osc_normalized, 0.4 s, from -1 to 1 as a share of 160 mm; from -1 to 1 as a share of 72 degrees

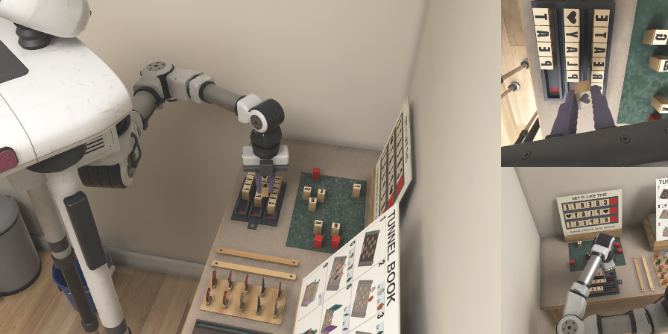R 592 -113 84, 0 0 -100, 80 -60 0, 19. Base. Camera -41 -838 966, 48 59 -65, 78 -63 0

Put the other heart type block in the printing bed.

[-0.107, 0.037, -0.044, -0.006, 0.000, -0.151, 0.76, 0.000, 0.000, 0.000]
